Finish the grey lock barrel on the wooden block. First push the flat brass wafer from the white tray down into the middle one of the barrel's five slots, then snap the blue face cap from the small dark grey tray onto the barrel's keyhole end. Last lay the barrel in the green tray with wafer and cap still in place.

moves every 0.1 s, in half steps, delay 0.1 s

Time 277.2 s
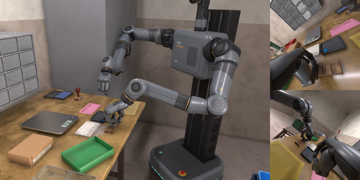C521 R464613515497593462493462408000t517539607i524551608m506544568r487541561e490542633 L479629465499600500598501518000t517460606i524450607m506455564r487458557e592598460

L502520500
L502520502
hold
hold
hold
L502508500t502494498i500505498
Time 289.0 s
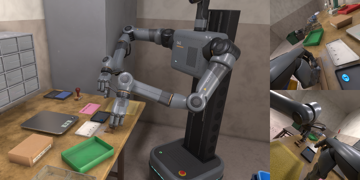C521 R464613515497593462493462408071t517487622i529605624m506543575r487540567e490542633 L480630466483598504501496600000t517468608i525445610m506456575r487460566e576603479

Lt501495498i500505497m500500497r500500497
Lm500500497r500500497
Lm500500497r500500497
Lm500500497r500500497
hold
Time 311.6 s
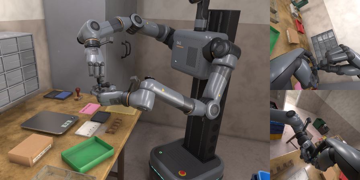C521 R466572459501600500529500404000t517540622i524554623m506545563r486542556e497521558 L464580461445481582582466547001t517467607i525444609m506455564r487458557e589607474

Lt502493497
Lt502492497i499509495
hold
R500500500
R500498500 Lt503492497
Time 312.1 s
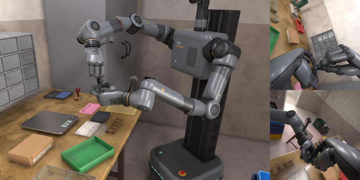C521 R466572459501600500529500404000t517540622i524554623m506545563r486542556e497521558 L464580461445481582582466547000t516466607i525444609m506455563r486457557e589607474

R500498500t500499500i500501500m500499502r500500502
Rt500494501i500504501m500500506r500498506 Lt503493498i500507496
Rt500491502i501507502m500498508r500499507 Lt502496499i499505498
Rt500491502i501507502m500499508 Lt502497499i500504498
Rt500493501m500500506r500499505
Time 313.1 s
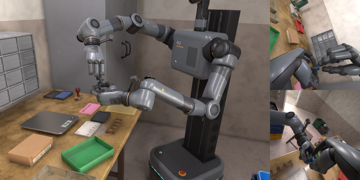C521 R466569458500600500529500404010t517528624i525564625m506544575r487540567e498520558 L464579461445481582582466547001t517467608i525444609m506455564r486457557e589607473

hold
hold
R496500506492502496500t500496500i500504500
R494498514482502494500t500498500i500503500
R494496520474502490500t500493500i501507500
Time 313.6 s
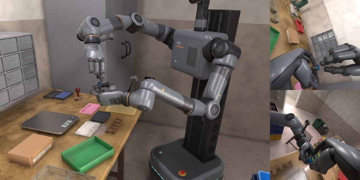C521 R466568459502600498528497404011t517527624i525565625m506544575r487540567e497519560 L465580461445481582582466547001t517467608i525444609m506455564r486457557e589607473

R494494524468504486500t500498500i500502500
R494494524466504486500t500493500i501506500
R494496524466502486500t500498500i500501500
R494500524468502486500t500493500i501506500
R494504522468504486500t500492500i501507500
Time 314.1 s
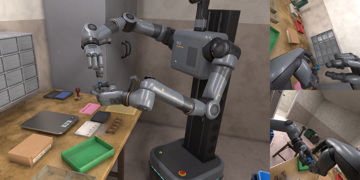C521 R465566464512594468523466409022t517520624i526573625m506544575r487540567e487522580 L464579461446481582582466547001t517467608i525444609m506455564r486457557e589607473

R494506520466504486500
R494510518466504486500
R496514516468504486500
R498518512468502486500i500501500
R498520510466502486500
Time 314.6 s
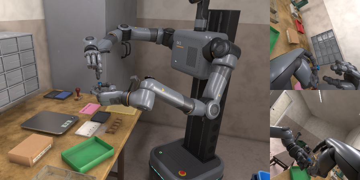C521 R463567469521577440514437423033t517513624i526579625m506544575r487540567e482539596 L464579461445481582582466547001t517467608i525444609m506455564r486457557e589607473

R498522512466504486500
R498522512466504486500
R500524510466502486500
R500524508466502486500
R498522506466504484500
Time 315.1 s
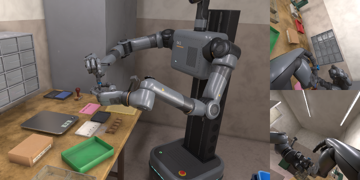C521 R463572471527551418502415447033t517512624i527580625m506544575r487540567e485563601 L464579461445481582582466547001t517467608i525444609m506455564r486457557e589607473

R500522504466504484500
R502520500466504486500
R504520492468504488500
R508518482468504488500
R512514470472502488500
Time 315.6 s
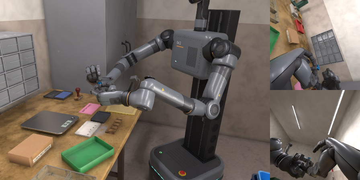C521 R462576471528518406489403478033t517512624i527580625m506544575r487540567e493582596 L464579461445481582582466547001t517467608i525444609m506455564r486457557e589607473

R514510462478502490500
R512504464486502494500
R510500470
R506500478
R504500486
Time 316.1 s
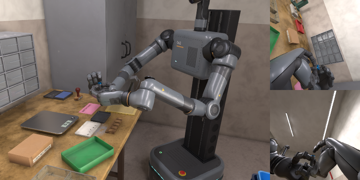C521 R465578463527499404481402495033t517512624i527580625m506544575r487540567e499587582 L464579461445481582582466547001t517467608i525444609m506455564r486457557e589607473

hold
hold
Lt502495498i500505497
Lt502496498i500504497
Li500504498
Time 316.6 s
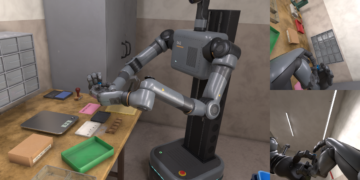C521 R466578461527500404481402495033t517512624i527580625m506544575r487540567e500587580 L464579461445481582582466547001t517467608i525444609m506455564r486457557e589607473

hold
Lr500500501
hold
Rt500503500i500497500
R496500500t500508499i499492499m500500499r500500499
R492500500t500502500i500498500m500500499r500501500
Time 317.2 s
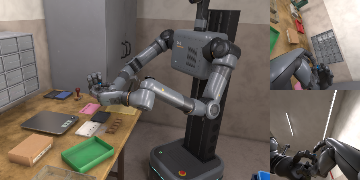C521 R466578461527500404481402495033t517513624i527579625m506544575r487540567e500587580 L464579461445481582582466547001t517467607i525444609m506455564r486457557e589607473

Rt501504500i500496500
R498500500t501513499i499488498m500500498r500500498
Rt500502500i500497500m500500501r500499500
Ri500503500r500500501
hold
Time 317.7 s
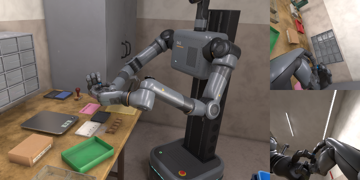C521 R464578461527500404481402495019t517522623i526570624m506544573r487540565e499586579 L464579461445481582582466547001t517467607i525444609m506455564r486457557e589607473

Rt500507499i499493499m500500499r500501500
Rt501519497i498481496m500500497r500500497
Rt500499500i500498500m500500501r500499500
Rt501506499i500496499m500500501
Rt503519495i499484495m500500498r500500499
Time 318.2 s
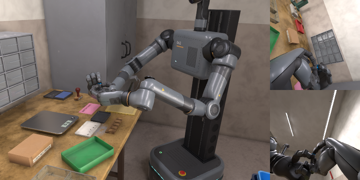C521 R464578461527500404481402495017t516522623i525568624m506544573r487540565e499586579 L464579461445481582582466547001t517467607i525444609m506455564r486457557e589607473

Rt504531490i498473489r500500497
Rt504530490i498472489m500500497
Rt505531490i498471489m500500497r500500497
Rm500500497r500500497
Rm500500497r500500497
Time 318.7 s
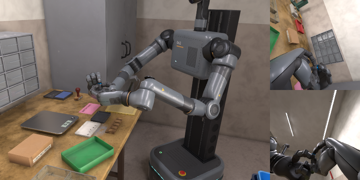C521 R464578461527500404481402495015t514525623i525567624m506544571r487540563e500586579 L464579461445481582582466547001t517467607i525444609m506455564r486457557e589607473

Rm500500497r500500497
hold
Ri498473488m500500497r500501498
hold
hold
Rt504516496i499486495
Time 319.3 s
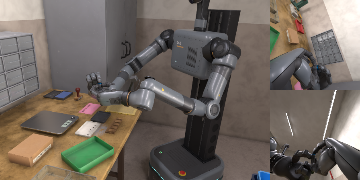C521 R464578461527500404481402495014t514525623i525566624m506544565r487541558e499586579 L464579461446481582582466547001t517467607i525444609m506455564r486457557e589607473

Rt500501500i500500501m500500501r500499501
Rt500499500i500501500
Rt500499500i500501500
Rt500499500i500501500
Rt500498500i500502500
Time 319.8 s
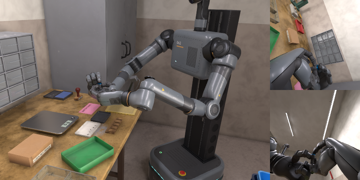C521 R464578461527500404481402495018t514522623i525569625m506544566r487540559e499586579 L464579461446481582582466547001t517467607i525444609m506455564r486457557e589607473

Rt501493500i501508500m500500504r500500503
Rt502493500i501507500m500500506r500500505
Rt502496500i500504500m500500506r500500505
Rt501500500m500500505r500500504
Rt501501500r500500503
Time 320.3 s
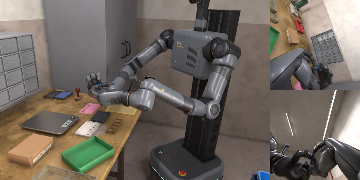C521 R464578461527500404481402495028t516515623i526576625m506544571r487540563e499586579 L464579461445481582582466547001t517467607i525444609m506455564r486457557e589607473

Rm500500502
R496500514
R490500536
R485498554508500502500
R485492558520502506500
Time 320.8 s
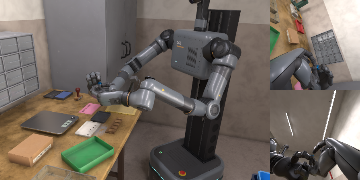C521 R463578464527500404481402495027t517516623i526576625m506544575r487540566e499587583 L464580461445481582582466547001t517467607i525444609m506455564r486457557e589607473

R487490550528504510500e469472588 L500500496496500498500
R490490538532504512500e471460576 L500502488488502494500
R492488526534502510500 L500506480480502488500t501497499i500505497
R494488522534502510500 L502510474472502484500
R494488522534504510500 L502512472468504482500
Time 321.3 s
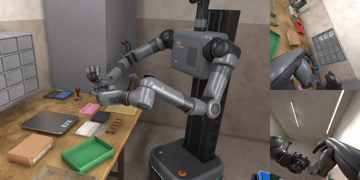C521 R460577476523527407488405470027t517516623i526576625m506544575r487540566e492580604 L464580459446491583581466549001t517467607i525444609m506455564r486457557e588604470

R494488522532504510500 L500512472466504482500
R494488520532504512500 L500510472466504484500
R494490520534502512500 L500510472468504484500
R494490518532502510500 L498510472468504482500
R494490516526504508500 L498512472468504482500
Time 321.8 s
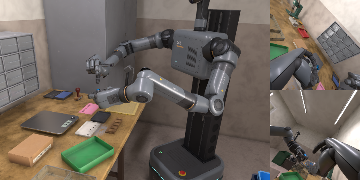C521 R458575482516558420496419441027t517516623i526576625m506544575r487540566e486562614 L464585451450525583578470556001t517468607i525444609m506455564r486457557e587596460

R496492512520502506500 L500512474468504482500
R498494508514502504500 L500510474466504482500
R498496506508502502500 L498514472466504482500
L498518470468504484500
R500500500500500500500 L500498504504500502500
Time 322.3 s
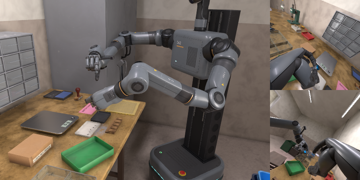C521 R457574486511571430498430429027t517516623i526576625m506544575r487540566e484549617 L464590443461558571575476561001t517468607i525444609m506455564r486457557e583587453

hold
hold
R500500500
hold
hold
R504500496 L500510492494500496500
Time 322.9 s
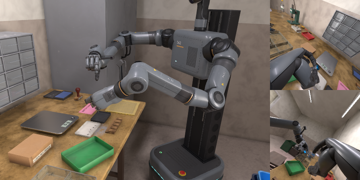C521 R457574486510571430498430429027t517516623i526576625m506544575r487540566e484549617 L464589443460556572576475561001t517468607i525444609m506455564r486457557e583587453

R508500490 L498520482486502492500
R512500486 L498530474478502490500
R514500482 L498536466474502486500
R516500482 L496540466472504484500
R516500482 L496540466470504486500t501495499
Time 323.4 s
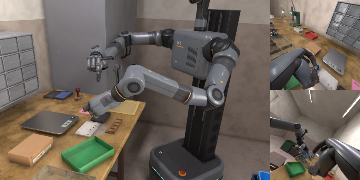C521 R460574482511571430498430428027t517516623i526576625m506544575r487540566e484550615 L464597436468571562575479563001t517468607i525444609m506455564r486457557e581584452

R512500484 L496542466470504486500t501494498i500505497r500500499
R510498486 L496540466470504484500t501493498i500506497
R508498490 L496540466472502486500t501493497i499507496m500500499
R506500494 L496542466472502486500t502492497
L496546466470504486500t502491496i499508495
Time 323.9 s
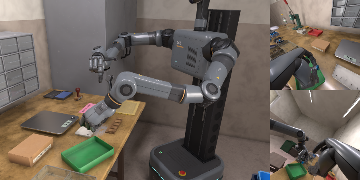C521 R463574478510571430498430428027t517516623i526576625m506544575r487540566e484551613 L463610426481589540575487565000t516467607i525445608m506455564r486457557e576579451

L496550466472504486500
L496552470476502488500
L498552474482500490500t503492497
L500542480488500494500
L500530488492502498500
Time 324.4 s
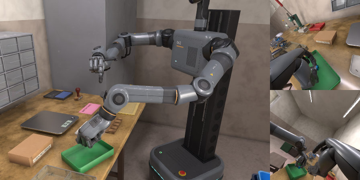C521 R463574478511571430498430429027t517516623i526576625m506544575r487540566e484551612 L463624417492598520575492565000t516466607i525445608m506455563r486457557e570577454

L500514494
hold
hold
hold
L500504500
L500508500
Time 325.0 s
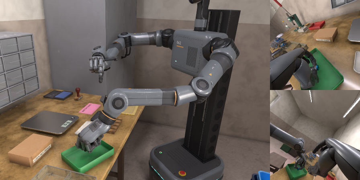C521 R463574478511571430498430429027t517516623i526576625m506544575r487540566e484551612 L463627416493598518576494565000t516466607i525445608m506455563r486457557e569578455

L500508500
L500508500
L500508500
L500508500
L500508500
